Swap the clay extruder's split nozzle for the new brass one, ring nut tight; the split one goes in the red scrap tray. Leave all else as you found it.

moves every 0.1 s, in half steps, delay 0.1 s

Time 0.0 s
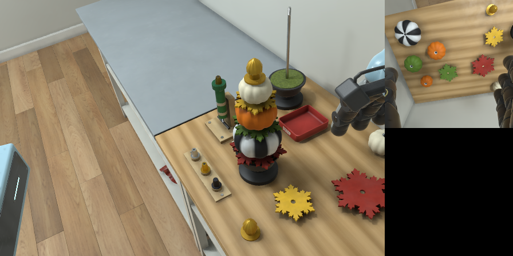C543 R548586317500600500480500598152t500408676i530590678m500590678r470590678e442473303

hold
R497500506500506500500t500503500i500497500m500497500r500497500
R492500512500516500500t500507500i500493500m500493500r500493500
R483502523500530500500t500510500i500490500m500490500r500490500
R474502534500544500500t500510499i500490499m500490499r500490499
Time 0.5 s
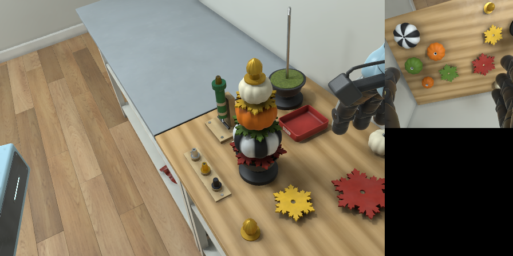C543 R546586320500600500491500600145t500414677i530583679m500583679r470583679e441472305

R465504545500558500500t500509499i500490499m500490499r500490499
R459504556500570500500t500508500i500490500m500490500r500490500
R455504560500578500500t500507500i500490500m500490500r500490500
R458502560500578500500t500507500i500489500m500489500r500489500
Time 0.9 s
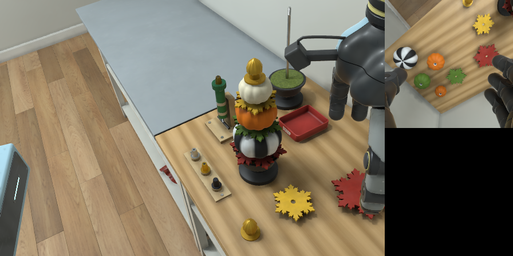C543 R539587329501600500531500595125t500423676i530572678m500572678r470572678e437470309

R458504560500576500500t500507500i500489500m500489500r500489500
R458506560500576500500t500507499i500488500m500488500r500488500
R456506559500576500500t500508499i500488500m500488500r500488500
R459504559501576501500t500509500i500488500m500488500r500488500
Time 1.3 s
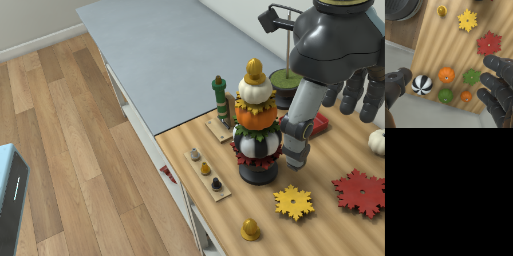C543 R531588341501600500576499564103t500432676i530558678m500558678r470558678e431467317

R459504559501576501500t500509500i500489500m500489500r500489500
R459506559500576500500t500510500i500489500m500489500r500489500
R458506560500576500500t500511500i500489500m500489500r500489500
R459504559500574500500t500511500i500495500m500495500r500495500
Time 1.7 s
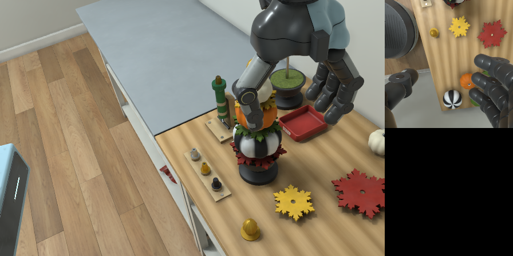C543 R522589353501600500599499515079t500441676i530544678m500544678r470544678e425466322

R459504559500574500500t500510500i500495500m500495500r500495500
R459506559500574500500t500511500
R461508561500574500500t500511500
R462508559501572501500t500506499i500496499m500496499r500496499
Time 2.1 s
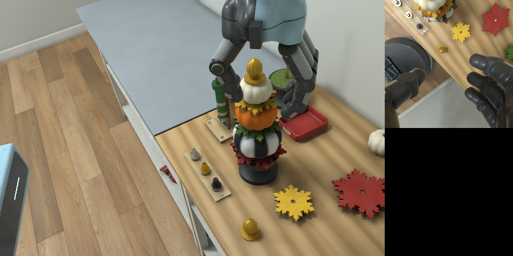C543 R514590366501600500593499463062t500453676i530539678m500539678r470539678e421464328

R463508561501572501500t500501500i500499500m500499500r500499500
R463508561500572500500t500502500
R462510565500574500500t500506499i500498500m500498500r500498500
R464512568500574500500t500514497i500493499m500493499r500493499
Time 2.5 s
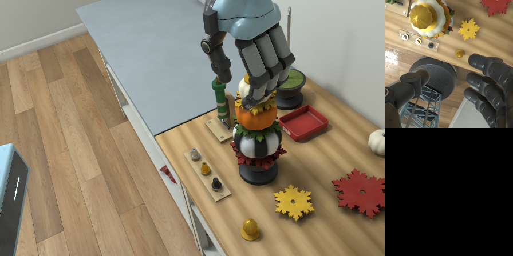C543 R506592378500600500562500422056t500458676i530537678m500537678r470537678e418464333

R464512568500574500500t500501500i500501500m500501500r500501500
R466514569500574500500
R467516574500572500500
R471520578500572500500
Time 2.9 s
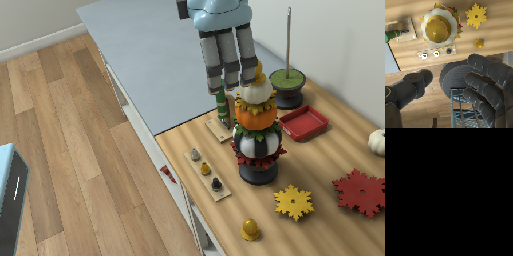C543 R499595392500600500513500401051t500462675i530537678m500537678r470537678e415465340

R475526585500574500500
R478532591499574499500
R486542603500570497500
R494552609501566499500
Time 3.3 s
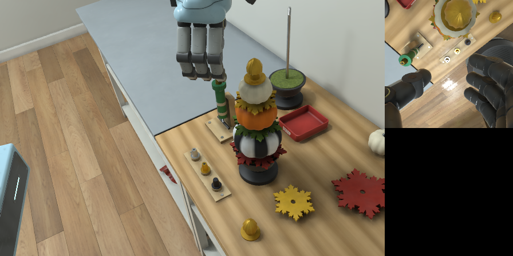C543 R494600410500600499462499407054t500460676i530538678m500538678r470538678e415469351

R500554595501552499500
R505548574500536500500
R506540560501528499500
R509542557501526499500e497542571
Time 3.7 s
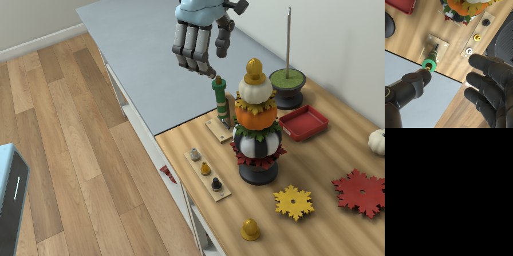C543 R494611429500600499433499426054t500460676i530538678m500538678r470538678e418478368

R510548558501524499500e478554591
R508544553501518499500e471554589
R507532537501512499500e476542565
R506518516501508499500e487524536
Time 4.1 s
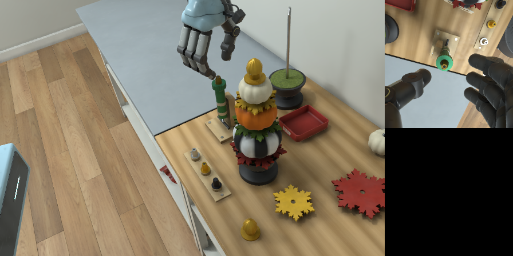C543 R495620440500600499422499437054t500460676i530538678m500538678r470538678e415488384

R503508506e494510514
hold
hold
hold
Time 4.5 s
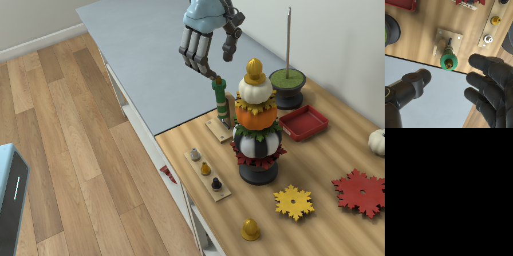C543 R496621442500600500421500439054t500460676i530538678m500538678r470538678e414491389

hold
R500508500t500501500i500499500m500499500r500499500
R501520499t500503500e496514517
R503538500t500501500e493528531
R503550503t500503500i500498500m500498500r500498500e492538542
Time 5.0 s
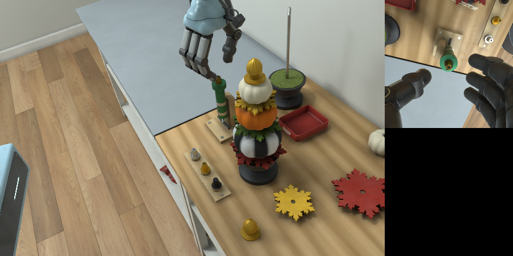C543 R496624442500600500421500439052t500461676i530537678m500537678r470537678e413494392

R501556504t500499500i500499500m500499500r500499500e491540543
R501554501t500501500i500499500m500499500r500499500e494538541
R500542500t500504500i500496500m500496500r500496500e496530528
R500528500t500508500i500493500m500493500r500493500
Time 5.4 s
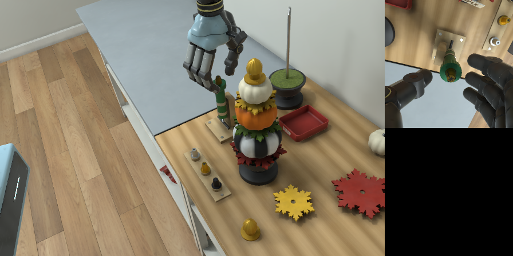C543 R496634442500600500421500439050t500462676i530536678m500536678r470536678e412500398

R501512499t500511500i500490500m500490500r500490500
Rt500511500i500489500m500489500r500489500
Rt500501500i500501500m500499500r500501500
Rt500504498i500501499m500497498r500501499
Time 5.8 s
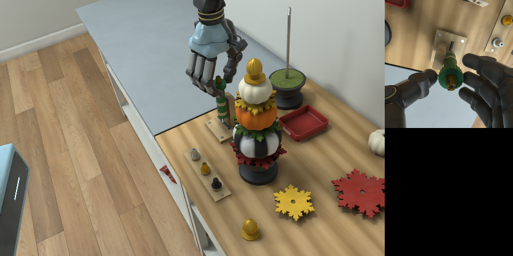C543 R496637442500600500421500439035t500472676i530527678m500530679r470527678e412502400

Rt500510495i500499498m500494497r500499498
Rt500512495i500495498m500492497r500495498
R500500500500496500500t500513496i500492499m500488498r500492499
R499498499500472500500t500511497i500495500r500495500
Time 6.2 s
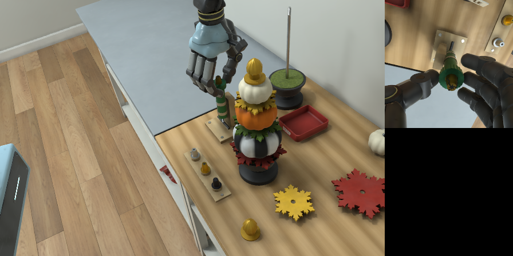C543 R497638443500600500421500439033t500474674i530525676m500531678r470525676e412502400

R499498499500444500500
R497498500501420501500t500511497i500497500m500486497r500497500
R497498500501406501500t500512497
R499498499501398501500
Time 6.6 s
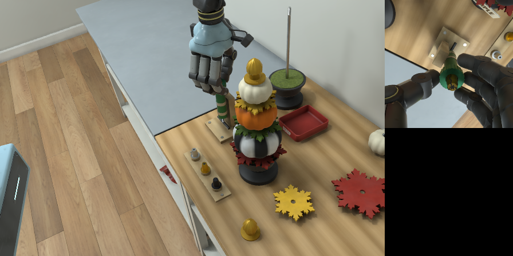C543 R496637443500600500446500416032t500475674i530520676m500531678r470520676e415500397

R499498499501398499500i500498500m500484497
R499500499503398500500t500512496r500498499
R499500499501398501500m500483496r500498500
R500500497501398501500t500512496
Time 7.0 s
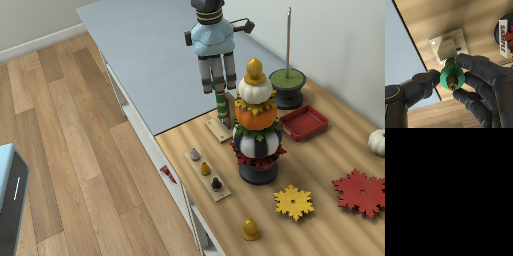C543 R496637443500600500516500401032t500476675i530517676m500532679r470518676e422497391

R500500497501398501500i500499500
R501500499503398500500
R501500499503398500500
R503498500501398501500
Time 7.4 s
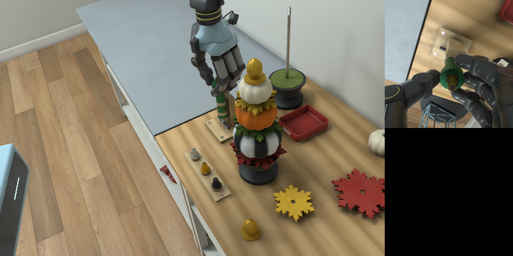C543 R495637442500600499578500437032t500476675i530517676m500531679r470516676e429495384

R503498500501398501500
R503500500501398501500
R503498500501398501500
R504498502501398501500
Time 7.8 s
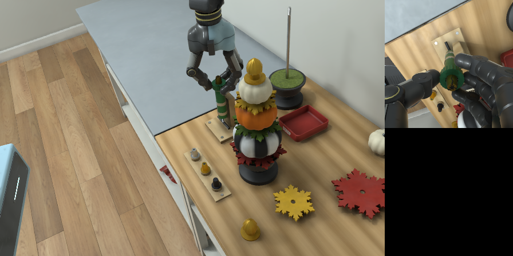C543 R495637441500600499600500505032t500475675i530516676m500531679r470516676e436493377

R503498503501398501500
R503500503501398501500
R503500503501398501500
R501498504501398501500
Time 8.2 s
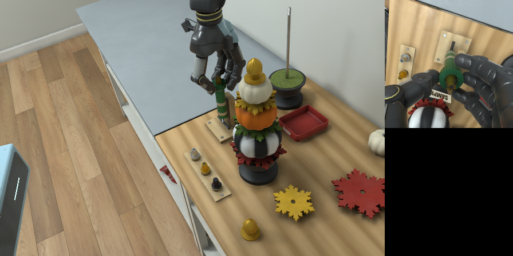C543 R496637441500600499571500570032t500475675i530516676m500530679r470516676e443494371

R501498504501398501500t500515495
R501498504501398501500
R503498506501398501500
R501498507501398501500
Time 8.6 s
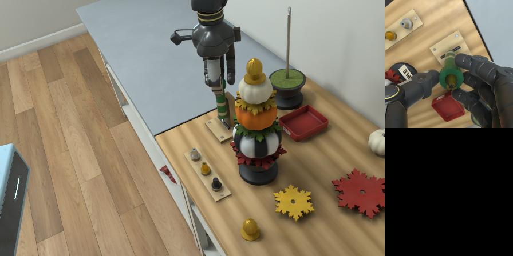C543 R496637441500600500506500600032t500474676i530516676m500530679r470516676e451495364

R500498506501398501500
R500498506501398501500
R500498506501398501500
R498498507501398501500
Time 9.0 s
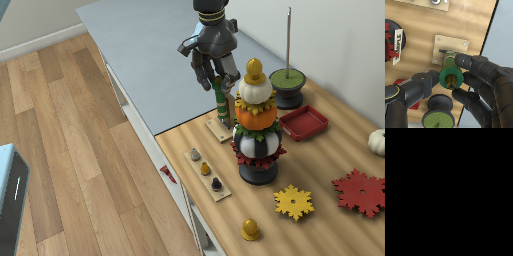C543 R497637441500600500438500578032t500474676i530516676m500530679r470516676e459498358

R498498507501398501500
R497498506501400501500
R497498506501402499500t500513496
R497498506501402499500
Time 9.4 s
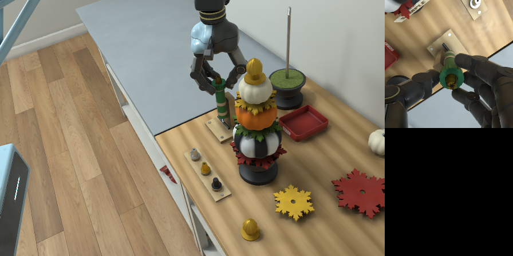C543 R497637442500600500400500509032t500475675i530516676m500531679r470516676e468504351

R496498504500402500500t500512496
R497498503501402501500t500511496i500501500r500501500
R497496503501404501500
R497496503500406500500t500510497m500485496
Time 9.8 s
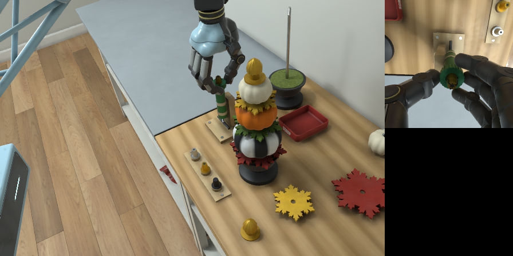C543 R497637442500600500418500442032t500476676i530517676m500531679r470517676e474509346

R499498501500416500500
R499498501500434500500t500506498m500490497
R500498500501466501500t500501499m500497499
Rt500499500m500499500
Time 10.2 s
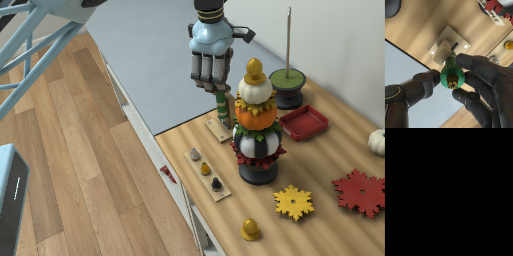C543 R496637443500600500456499410032t500476676i530517676m500532680r470517676e478513343

Rt500498500i500501500m500499500r500501500
Ri500502500m500499500r500502500
Rt500498500m500500499
Rt500496500i500504500m500503499r500504500
Rt500492500i500511501m500505499r500511501
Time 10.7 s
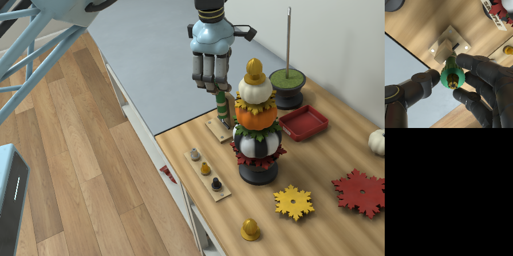C543 R496637443499600500460500408036t500474676i530519676m500534680r470519676e478514343

Rt500489500i500515501m500508498r500515501
Rt500490500i500514501m500505499r500514501
Ri500509501m500501499r500509501
Rm500498500
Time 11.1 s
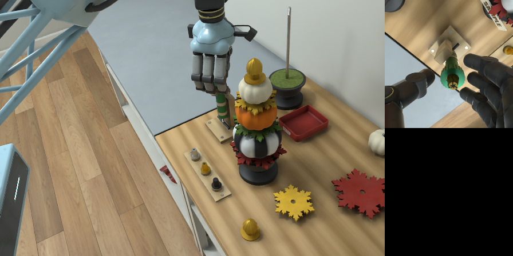C543 R496637443499600500460500408052t500465676i530532677m500540678r470532677e478514343

R499500499500502500500m500497500
R499500499500510500500m500497500
R501498499499532499500
R503498500499558499500
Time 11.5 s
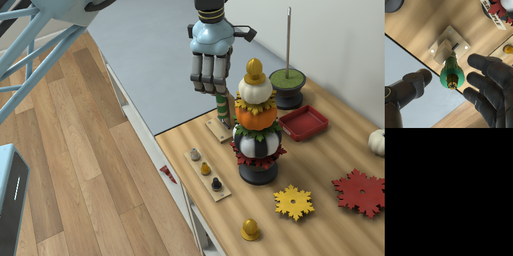C543 R496637443499600500458500409053t500461676i530536678m500538678r470536678e478513343

R503498500500580500500
R501500499500592500500
R502500496500596500500
R500498497500596500500
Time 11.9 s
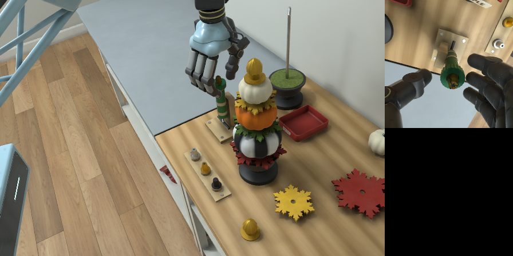C543 R497637442500600500418500442052t500461676i530536678m500537678r470536678e473508347

R502498496500598500500e472476523
R500500497500600500500
R500500497497600500500
R500498497497600500500
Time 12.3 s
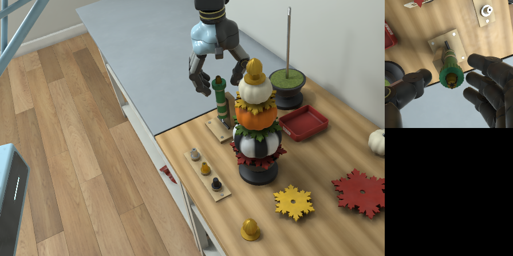C543 R497637442500600501402500518052t500461676i530536678m500537678r470536678e465502353

R500498497500600500500
R499500496500602500500
R497500497500602500500
R496500498497600500500
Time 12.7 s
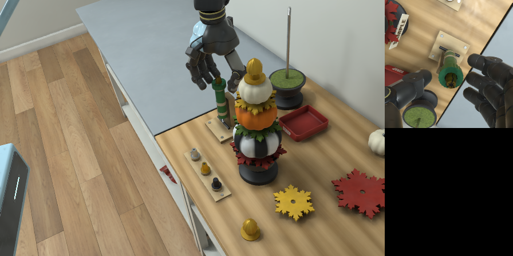C543 R497637441500600500432500573052t500461676i530536678m500537678r470536678e460498357

R496500498497600500500
R497498497500602500500
R499498499500602500500
R496500498499600499500
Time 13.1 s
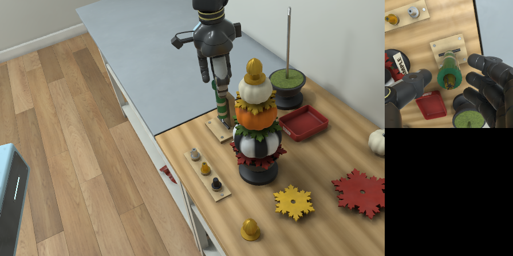C543 R497637441500600500497500600052t500461676i530536678m500537678r470536678e452495364

R496500501499600499500
R496500501499600499500
R497498500500602500500
R499500501500602500500
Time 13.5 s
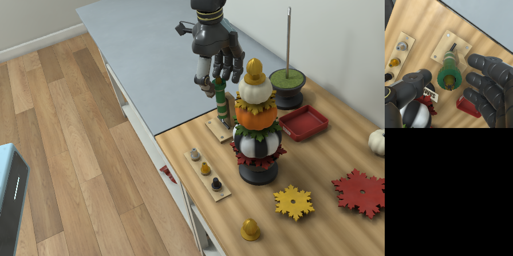C543 R496637441500600500564500577052t500461676i530536678m500537678r470536678e444493370

R499500501500600500500
R499500501499600499500
R499500501499602499500
R500500503499602499500
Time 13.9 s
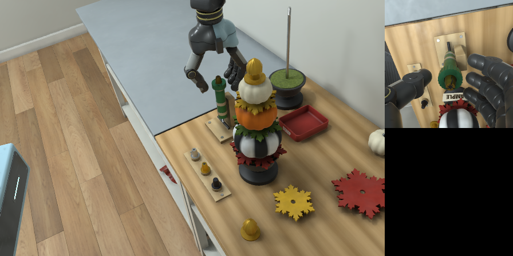C543 R496637442500600500600500505052t500461676i530536678m500537678r470536678e435493378

R501500501500600500500
R501500501500600500500
R501500501499600499500
R500500503499602499500
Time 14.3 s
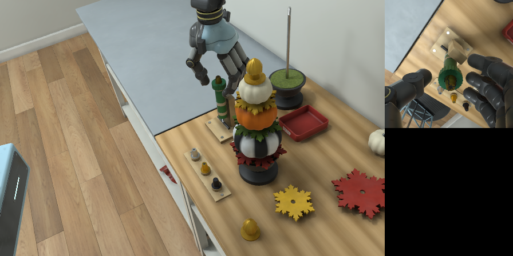C543 R496637442500600500583501445052t500461676i530536678m500537678r470536678e430494383

R501498501499602499500
R503498500500600500500
R503500500500600500500
R501502499499602499500
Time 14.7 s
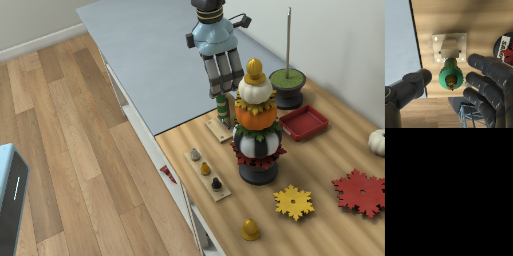C543 R496636442500600500525500403052t500461676i530536678m500537678r470536678e423496390

R501500499499602499500t500504500i500496500m500496500r500496500
R501500499499600499500t500507500i500493500m500493500r500493500
R501500499500594500500t500510500i500490500m500490500r500490500
R501500499500584500500t500512500i500489500m500489500r500489500
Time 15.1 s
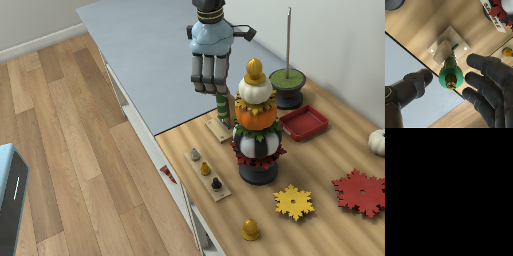C543 R496637442500600500455500411047t500464676i530533678m500534678r470533678e416499396

R501498499499562499500t500501500i500501500m500501500r500501500
R500500500497532500500t500501499i500502500m500500499r500502500
Rt500503498i500501499m500498498r500502499
Rt500510497i500494499m500492499r500494499
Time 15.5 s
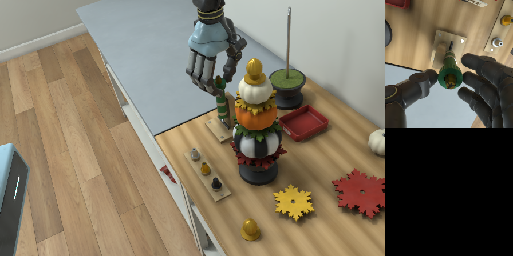C543 R496637442500600500420500440037t500471675i530528678m500531678r470529678e411502400

R501498499500486500500m500492499
R500498500500460500500t500506499m500494500r500496500
R500498500501432501500t500502500i500500501m500495499r500500501
R499498499503412500500
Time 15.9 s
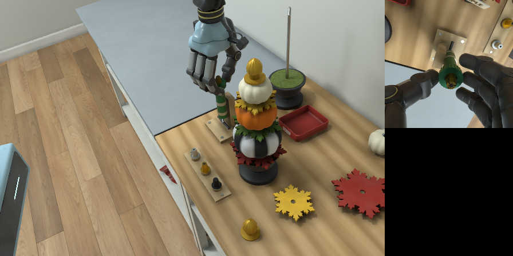C543 R496637443500600499428499431033t500474675i530523677m500530678r470523677e412501400

R499500499503402500500t500503499i500501500m500494498
R500500500500398500500t500504498i500499499m500493498r500499499
R500500500500398500500t500506498r500498499
R500498500501398501500t500507498i500498499m500492498r500498499
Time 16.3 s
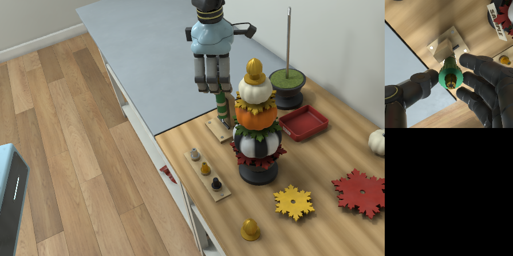C543 R496637442500600499495499400033t500474675i530523677m500530678r470523677e420497392

R500498500501398501500m500491498
R501498499501398501500t500507498i500498500m500490498r500498500
R500498500503398500500
R501498499503398500500
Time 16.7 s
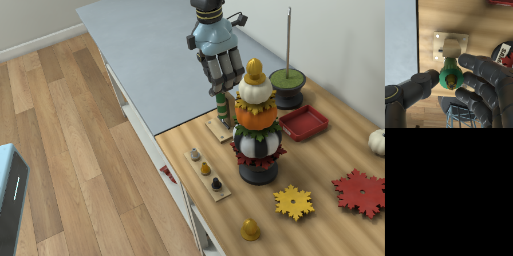C543 R496637442500600499556499417032t500474675i530522676m500530678r470522677e426495387

R503498500501398501500t500507498i500499500m500489498r500499500
R501498501501398501500t500508498
R503498500501398501500i500499500r500499500
R501498499501398501500
